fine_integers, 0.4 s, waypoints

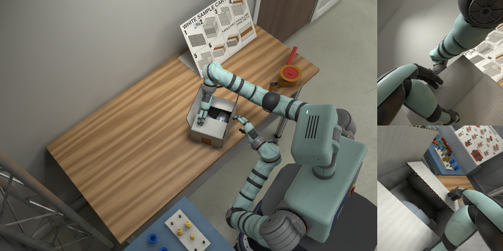R 607 -105 100, 0 0 -100, -22 97 0, 81, tips 13 -32 89, 18 111 89, 3 112 90. L 450 -122 129, 80 -21 -57, -55 14 -82, 56, tips 12 -5 105, 18 -73 106, 4 -74 105. Base. Camera 162 575 1419, 31 -38 -87, -81 -58 -4
60728,-10518,9977,-3548,31185,28,8060,1295,-3159,8850,1766,11058,8907,347,11159,8997,45045,-12152,12891,-14458,18785,-9916,5590,1234,-498,10472,1763,-7329,10554,351,-7368,10509,0,0,0

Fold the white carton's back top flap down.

60709,-10579,8620,-3525,31206,-27,8060,1224,-3085,8909,1765,11018,8939,334,10984,9180,46881,-11682,12500,-14789,18828,-9609,5571,1236,-561,10460,1761,-7346,10554,351,-7384,10511,15,3,3
